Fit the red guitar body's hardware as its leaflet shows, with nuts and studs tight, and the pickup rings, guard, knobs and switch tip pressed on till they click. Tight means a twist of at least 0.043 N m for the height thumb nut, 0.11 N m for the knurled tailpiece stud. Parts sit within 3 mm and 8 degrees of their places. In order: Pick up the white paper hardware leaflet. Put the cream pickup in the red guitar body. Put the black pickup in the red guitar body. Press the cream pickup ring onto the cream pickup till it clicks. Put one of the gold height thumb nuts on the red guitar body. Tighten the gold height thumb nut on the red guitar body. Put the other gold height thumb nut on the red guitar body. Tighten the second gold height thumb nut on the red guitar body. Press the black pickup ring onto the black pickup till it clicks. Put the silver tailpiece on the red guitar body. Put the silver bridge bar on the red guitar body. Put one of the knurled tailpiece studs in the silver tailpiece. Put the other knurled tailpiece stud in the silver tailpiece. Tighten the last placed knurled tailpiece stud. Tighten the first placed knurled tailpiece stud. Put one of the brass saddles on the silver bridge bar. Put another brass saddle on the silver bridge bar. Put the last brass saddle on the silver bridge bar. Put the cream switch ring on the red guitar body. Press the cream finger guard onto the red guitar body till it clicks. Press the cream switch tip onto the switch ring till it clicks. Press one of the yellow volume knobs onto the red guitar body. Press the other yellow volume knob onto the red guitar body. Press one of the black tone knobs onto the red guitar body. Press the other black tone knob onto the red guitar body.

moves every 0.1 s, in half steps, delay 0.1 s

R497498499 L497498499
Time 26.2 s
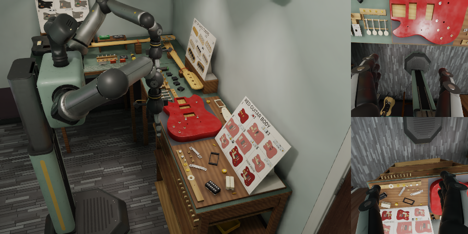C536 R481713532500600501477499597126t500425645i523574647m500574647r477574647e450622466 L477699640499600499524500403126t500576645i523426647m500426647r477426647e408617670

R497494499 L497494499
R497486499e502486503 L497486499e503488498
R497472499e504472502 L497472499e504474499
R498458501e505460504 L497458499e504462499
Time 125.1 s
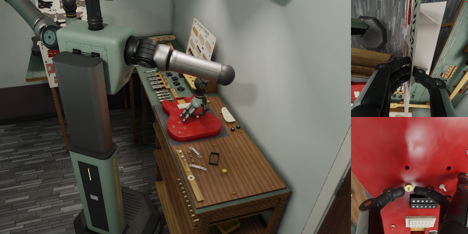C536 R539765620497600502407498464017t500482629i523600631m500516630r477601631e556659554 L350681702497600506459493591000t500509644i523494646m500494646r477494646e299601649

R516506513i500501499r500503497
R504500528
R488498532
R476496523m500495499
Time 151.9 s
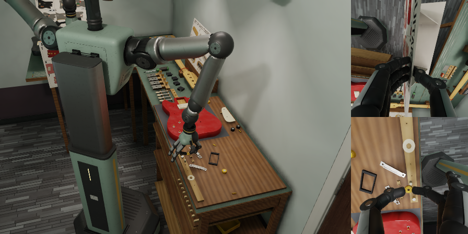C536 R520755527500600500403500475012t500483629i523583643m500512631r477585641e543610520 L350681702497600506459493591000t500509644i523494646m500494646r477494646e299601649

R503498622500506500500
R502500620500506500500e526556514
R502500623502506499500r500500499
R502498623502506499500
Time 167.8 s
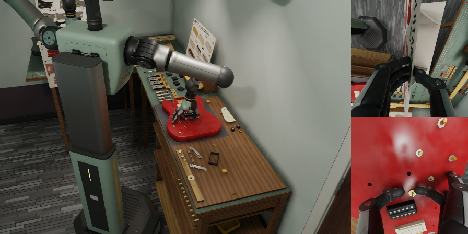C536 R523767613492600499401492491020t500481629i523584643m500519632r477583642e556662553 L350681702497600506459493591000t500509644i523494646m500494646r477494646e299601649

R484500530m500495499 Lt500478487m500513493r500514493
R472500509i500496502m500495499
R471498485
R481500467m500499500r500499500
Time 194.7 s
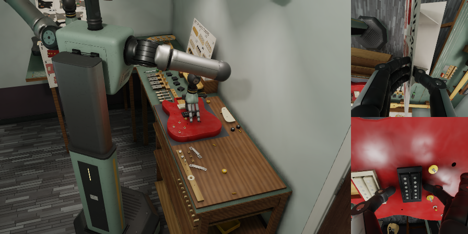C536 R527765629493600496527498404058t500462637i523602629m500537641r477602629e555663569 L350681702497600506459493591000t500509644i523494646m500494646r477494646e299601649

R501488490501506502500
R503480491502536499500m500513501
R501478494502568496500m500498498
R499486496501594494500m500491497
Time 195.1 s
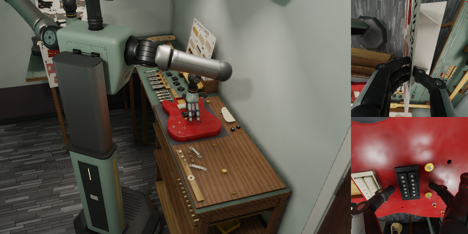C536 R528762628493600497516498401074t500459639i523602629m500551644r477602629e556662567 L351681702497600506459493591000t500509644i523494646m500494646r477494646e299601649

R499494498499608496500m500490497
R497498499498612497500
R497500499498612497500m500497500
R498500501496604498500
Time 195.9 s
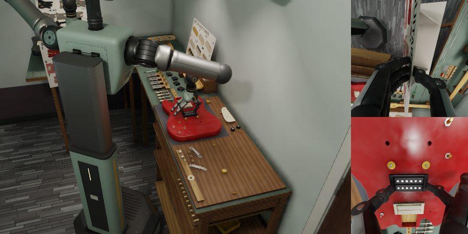C536 R527761629498600500406498466063t500459639i523602629m500540641r477602629e556664565 L351681702497600506459493591000t500509644i523494646m500494646r477494646e299601649

R499520498500502500500
R501520497e499502506
R501524497
Rm500499501
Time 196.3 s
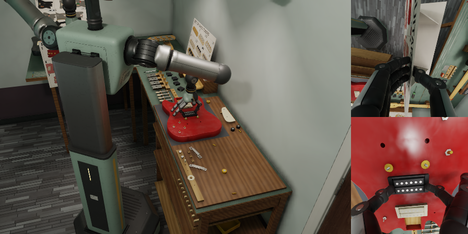C536 R527763629499600500403499474064t500459638i523602629m500540640r477602629e555664566 L350681702498600506459493591000t500509644i523494646m500494646r477494646e299601649

hold
hold
Rm500498502
R498518497t500499503
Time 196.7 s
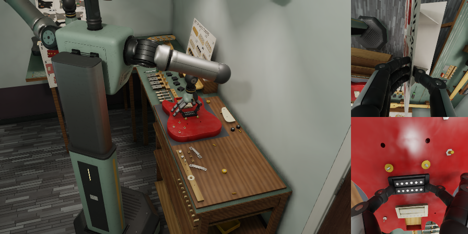C536 R527763629500600500403500474064t500459637i523602629m500541639r477602629e555664567 L350681702497600506459493591000t500509644i523494646m500494646r477494646e299601649

R498506497m500497503
R499490496
R501476497
R501464497m500500499
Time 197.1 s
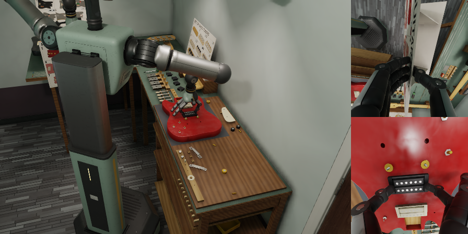C536 R527762629499600499403499474063t500458640i523602629m500539642r477602629e555664567 L350681702497600506459493591000t500509644i523494646m500494646r477494646e299601649

R499460496t500501499
R497464495m500501499
R499478498e503486505
hold
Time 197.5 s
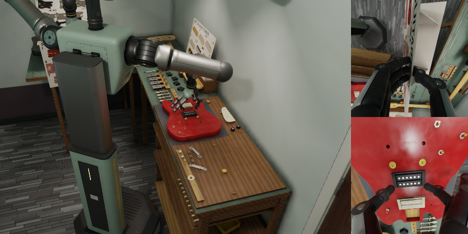C536 R527755628498600500403498474063t500459640i523602629m500539641r477602629e556661565 L350681702497600506459493591000t500509644i523494646m500494646r477494646e298601649

R502500499
hold
hold
hold
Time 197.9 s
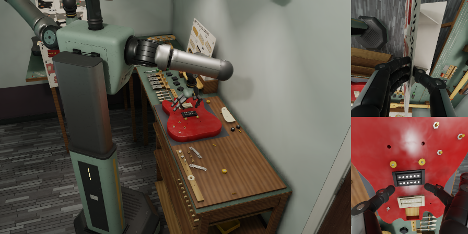C536 R527754629498600499403498474062t500460639i523602629m500539641r477602629e557660566 L351681703497600506459493591000t500509644i523494646m500494646r477494646e299601649

hold
R499498496
hold
hold
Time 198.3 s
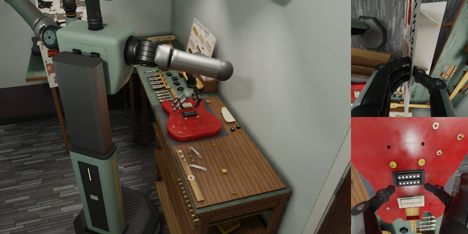C536 R527754628498600500403498474062t500460639i523602629m500539641r477602629e557659565 L350681702497600506459493591000t500509644i523494646m500494646r477494646e298601649

hold
Rt500498501m500502501
Rt500489505m500510504
Rt500477507m500521506
Rt500472505m500529504
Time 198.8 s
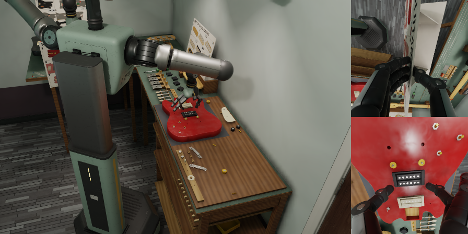C536 R527754628498600499403498474075t500453642i523602629m500546644r477602629e557659565 L351681702497600506459493591000t500509644i523494646m500494646r477494646e299601649

Rt500477502m500522502
Rm500513500
Rt500493499
hold
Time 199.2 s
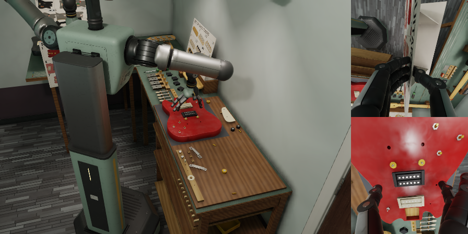C536 R527754628498600499403498474126t500427646i523602629m500573647r477602629e557659565 L351681702497600506459493591000t500509644i523494646m500494646r477494646e299601649

hold
R501490476500510500500t500502500m500497500
R504482455500524500500t500506500m500493500
R504488447500546500500t500509500m500491500
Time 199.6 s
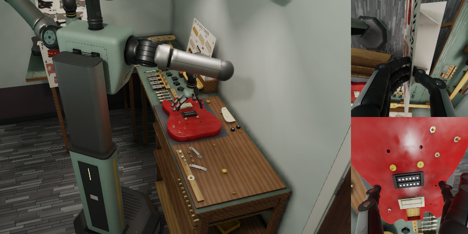C536 R527753625498600499402498479126t500427645i523602629m500571647r477602629e557659564 L351681703497600506459493591000t500509644i523494646m500494646r477494646e298601649

R504498447500568500500t500511499m500490499
R504508440501578502500t500509499m500490499
R506510429501582502500t500508499m500490499
R507512424501580502500t500506500m500490500
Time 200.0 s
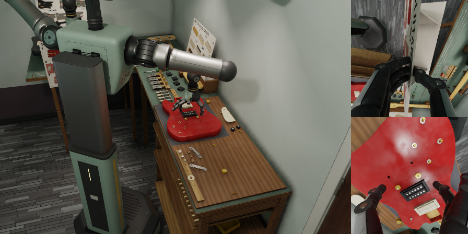C536 R528753615498600500402498522105t500438645i523602629m500560647r477602629e557654553 L351681702497600506459493591000t500509644i523494646m500494646r477494646e298601649

R506510425501578502500t500506500m500489500
R505510423500580500500t500507500m500489500
R505510423500580500500t500508500m500489500
R505512420501582502500t500509500m500489500
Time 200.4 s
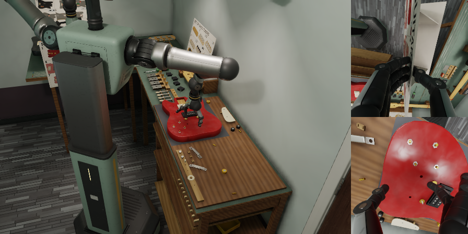C536 R530755597499600502438498578082t500445645i523602629m500545646r477602629e556645539 L351681702497600506459493591000t500509644i523494646m500494646r477494646e299601649

R505512423503582501500t500509500m500488500
R504510426503580501500t500509500m500488500e484456460
R506510425501580502500t500509500m500488500e482458462
R506510425501578502500t500508500m500488500e482464469
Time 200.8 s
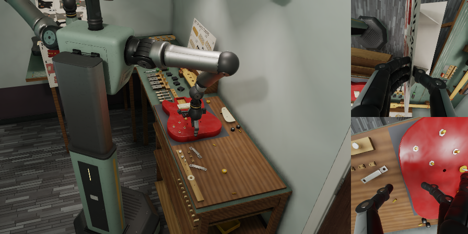C536 R531758582500600503487497599062t500454645i523602629m500533646r477602629e553634530 L351681702497600506459493591000t500509644i523494646m500494646r477494646e299601649

R505512423500580500500t500509500m500495500e483464470
R505512423500582500500t500510500m500495500
R505510430503578501500t500511500m500497500
R503510438501580502500t500512499m500497500
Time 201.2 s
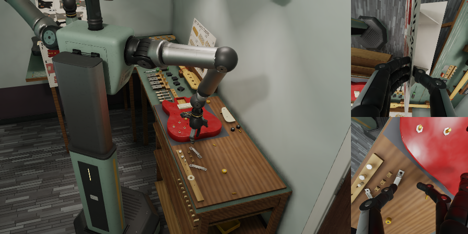C536 R533761564502600503553497585040t500465645i523602629m500523646r477602629e549626523 L351681702497600506459493591000t500509644i523494646m500494646r477494646e299601649

R503510453500574500500t500506500m500499500
R505516456500550500500t500503499i500498502m500493499r500498502
R503522457500524500500t500501500i500501500m500499500r500501500
R502516470t500504500
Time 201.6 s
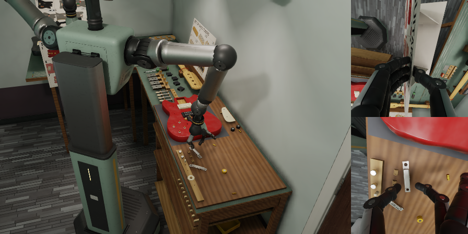C536 R534764553503600502585497553028t500473645i523602630m500518646r477602630e548623521 L351681702497600506459493591000t500509644i523494646m500494646r477494646e299601649

Rt500505500
Rt500501500m500499500
R497498499t500503499i500499501m500494498r500499501
Rt500501500i500501499m500501500r500501499
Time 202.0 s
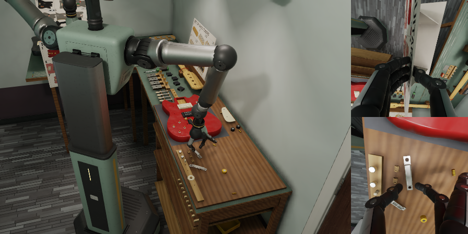C536 R534765551503600502585497552025t500476645i523601631m500519646r477601630e548623521 L351681702497600506459493591000t500509644i523494646m500494646r477494646e299601649

Rt500502500i500502498
hold
R498500501r500502498
hold
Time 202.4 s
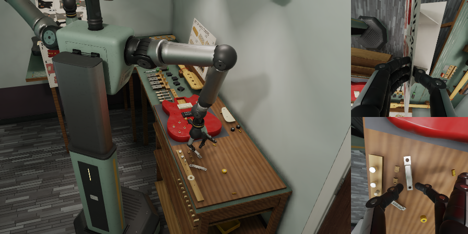C536 R534765551503600502585497552025t500478645i523601631m500520646r477601631e548623521 L351681702497600506459493591000t500509644i523494646m500494646r477494646e299601649

hold
hold
R503502493
R506506491
R503514493500502500500
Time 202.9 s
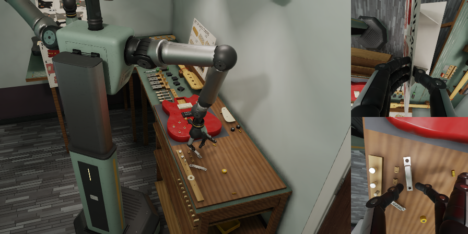C536 R534765551503600502585496552025t500478645i523601631m500520646r477601631e548624521 L351681702497600506459493591000t500509644i523494646m500494646r477494646e299601649

R501518497
R501524497
R499526498
R499522498
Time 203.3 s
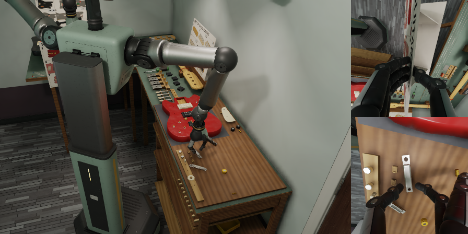C536 R535770550503600502586497551025t500478645i523601631m500520646r477601631e549627523 L351681702497600506459493591000t500509644i523494646m500494646r477494646e299601649

R499514498
R499506498
R499502498
hold
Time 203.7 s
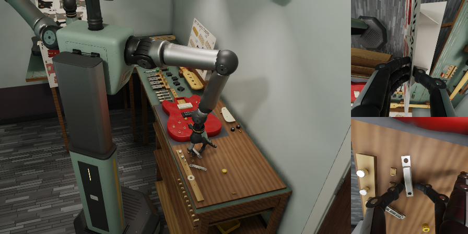C536 R535773551503600502586497551025t500478645i523601631m500520646r477601631e550630525 L351681702497600506459493591000t500509644i523494646m500494646r477494646e299601649

hold
Rt500501500i500502498m500499500r500502498
Rt500504500m500496500
hold
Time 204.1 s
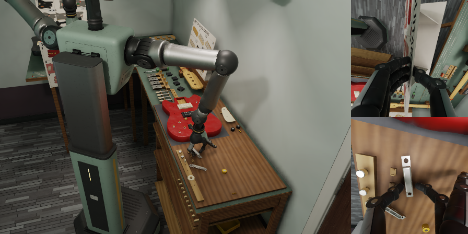C536 R535773551503600502586497551024t500478645i523600631m500520646r477600631e551630525 L351681702497600506459493591000t500509644i523494646m500494646r477494646e299601649

Rt500504500m500496500
Rt500504500m500496500
Rt500499500m500496500
Rm500496500
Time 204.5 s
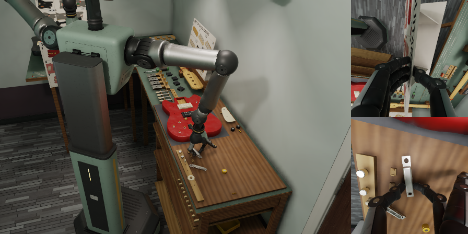C536 R535773551503600502586497551015t500482645i523600631m500515646r477600631e551630525 L351681702497600506459493591000t500509644i523494646m500494646r477494646e299601649

Rt500503499i500502498m500496498r500502498
Rt500510497i500499500m500488495r500499500
Rt500515495i500496503m500481491r500496503
R499498498t500515494i500495504m500480490r500495504
R499494498i500496503m500479490r500496503
R499488498i500497502r500497502
